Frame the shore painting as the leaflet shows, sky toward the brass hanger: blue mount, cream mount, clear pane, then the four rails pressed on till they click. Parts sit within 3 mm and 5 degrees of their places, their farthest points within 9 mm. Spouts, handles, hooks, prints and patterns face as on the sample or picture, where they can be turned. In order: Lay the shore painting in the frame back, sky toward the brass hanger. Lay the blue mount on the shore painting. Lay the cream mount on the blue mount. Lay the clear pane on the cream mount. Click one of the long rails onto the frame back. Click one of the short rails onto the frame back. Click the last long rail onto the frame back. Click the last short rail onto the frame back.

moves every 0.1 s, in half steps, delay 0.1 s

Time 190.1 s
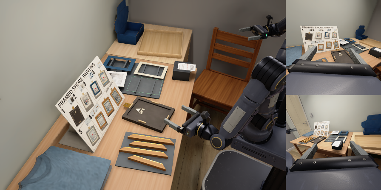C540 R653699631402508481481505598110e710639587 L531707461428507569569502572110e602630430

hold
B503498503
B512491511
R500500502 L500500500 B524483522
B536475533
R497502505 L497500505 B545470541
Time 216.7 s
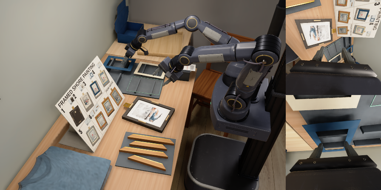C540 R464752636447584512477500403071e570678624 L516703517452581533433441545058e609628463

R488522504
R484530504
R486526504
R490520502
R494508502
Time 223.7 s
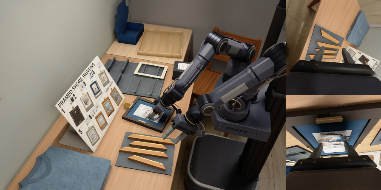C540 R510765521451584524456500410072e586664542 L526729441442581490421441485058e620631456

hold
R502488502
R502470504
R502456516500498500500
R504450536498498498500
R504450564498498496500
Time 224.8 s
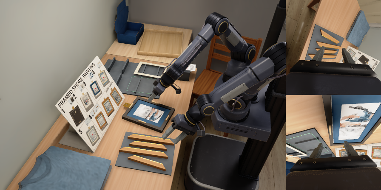C540 R510750549455587519461500408072e588645568 L526729441442581490421441485058e620631456

R505492622498494492500
R505496620498494492500
R505498624498496494500
R507500626498496494500
R507504624498494492500
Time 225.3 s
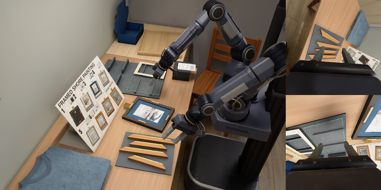C540 R511749581459590515465500406072e588641593 L526729442442581490421441485058e620631456

R507508622498494492500
R505512620498496494500 L502498502
R505516620498496494500
R507522612498494494500
R507526598498496494500
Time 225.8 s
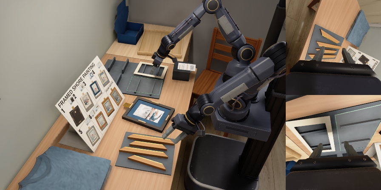C540 R513752612465593511470500405072e590645616 L526729442442581490421441485058e620631456

R506526572498496496500
R504520544
R502512520
R502504506
R502500502
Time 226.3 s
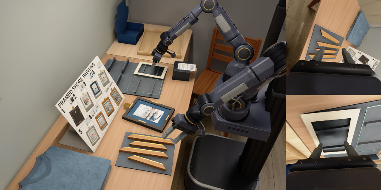C540 R513758626467594509472500404072e590649624 L526729442442581490421441485058e620631456

hold
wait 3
R502500498
hold
hold
hold
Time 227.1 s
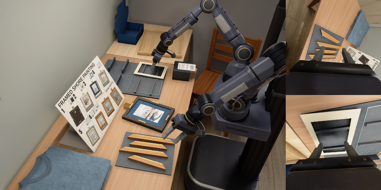C540 R513758626467594510472500404072e590649624 L526729442442581490421441485058e620631456

R502498502500500500510
hold
hold
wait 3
R500506500
R496518500
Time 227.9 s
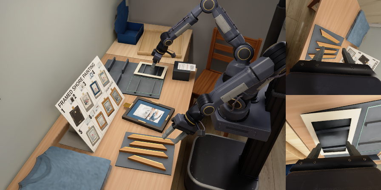C540 R513758626467594510472500404082e590649624 L526729442442581490421441485058e620631456

R492526502
R492528502
R494524502
R496514502
R498506502
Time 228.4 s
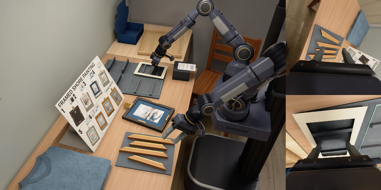C540 R511765626467594510472500404082e585654623 L526729442442581490421441485058e620631456

hold
hold
R502498500500500500514
hold
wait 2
R502496500
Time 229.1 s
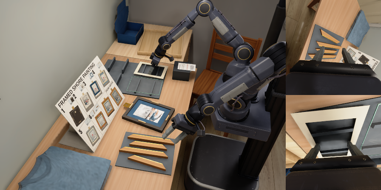C540 R511765626467594510472500404094e585654623 L526729442442581490421441485058e620631456

R502482500
R502464500
R502446500e526478510
R502434500e532476510
R502426500
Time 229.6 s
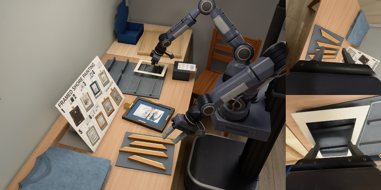C540 R511755626467594510472500404094e590649625 L526729442442581490421441485058e620631456

R502432500
R502446500
R502464500
R500482500
hold
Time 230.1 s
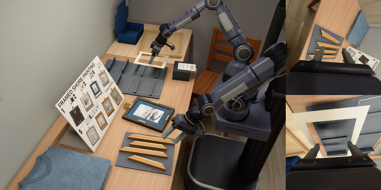C540 R511743626467594510472500404094e596645625 L526729442442581490421441485058e620631456

hold
hold
B500501500
B497508500
B492521500
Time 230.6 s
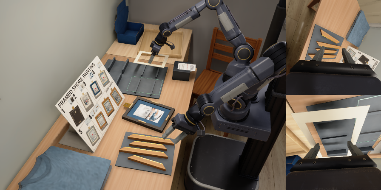C540 R511743626467594509472500404094e596645624 L526728441442581490421441486058e620631455

B486536500
B482547500
R502496494 B480553500
B480554500
B482547500
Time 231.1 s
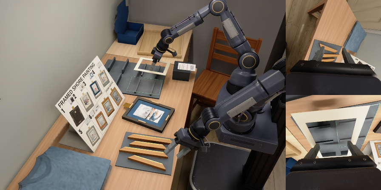C540 R513743597467594510472500404094e597645598 L528729412442581490421441485058e621631429

B485538501
B491524501
hold
hold
hold
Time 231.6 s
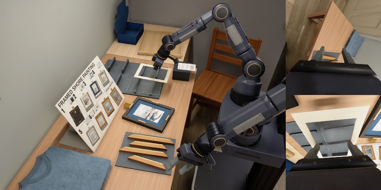C540 R513743588467594510472500404094e598645587 L528729404442581490421441485058e622631418

hold
hold
hold
hold
R498506470500502500500
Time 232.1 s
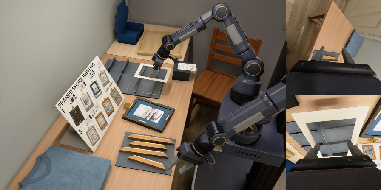C540 R513743588467594510472500404094e598645587 L528729403442581490421441485058e622631418

R495512436500504500500
R493518406500506500500
R491520398500508500500
R491522390500508500500
R489522386500508500500
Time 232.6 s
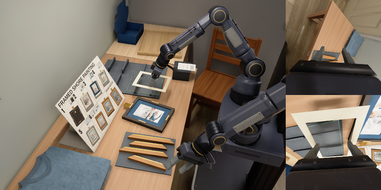C540 R510748565468594511467500406094e590645572 L528729403442581490421441485058e622631418

R489522386500510500500
R489522386500510502500
R491522384500508502500
R491522390500508500500
R493522406500506500500e474530440
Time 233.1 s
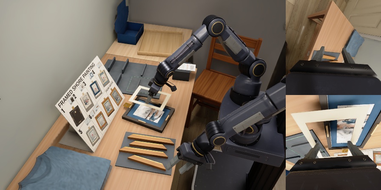C540 R507754535469594515459501409094e582649550 L528729403442581490421441485058e622631418

R495524424498506500500e478528452
R496518452e486522466
R498512472e492514478
R502506490e496508492
Re498502498
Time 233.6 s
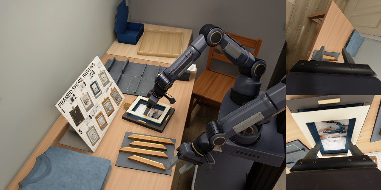C540 R506759522469594515456500410094e578654542 L528729403442581490421441485058e622631418

R502498500
hold
hold
hold
R502498502
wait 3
R502510502
R500522502
R500528504
